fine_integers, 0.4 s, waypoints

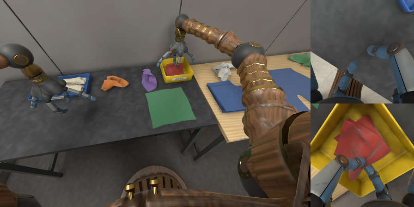R 848 -303 75, -6 0 -100, 100 0 -6, 1, tips 0 -3 175, 140 0 161, 1 17 175, -138 0 161. L 550 387 129, 0 0 -100, 100 0 0, 40, tips 0 30 179, 146 0 157, 0 -30 179, -146 0 158. Base. Head -10 54. Camera 109 -12 648, 58 -10 -81, -17 -99 0
84816,-30283,7471,-21873,-21970,673,89,0,-321,17461,14000,-14,16063,94,1728,17541,-13829,-15,16146,55016,38717,12892,-22219,-22165,34,4038,0,2999,17918,14596,-10,15706,-42,-2998,17871,-14556,6,15763,0,0,0,-1725,9425

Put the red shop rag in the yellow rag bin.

86658,-30198,5871,-22073,-22186,309,0,0,558,16851,14005,-15,16055,-4,941,17112,-13992,-15,16005,55004,38665,12898,-22244,-22189,-1,4049,0,3038,17892,14559,-12,15696,-40,-2999,17876,-14633,6,15742,-2,-11,-4,-1721,9423
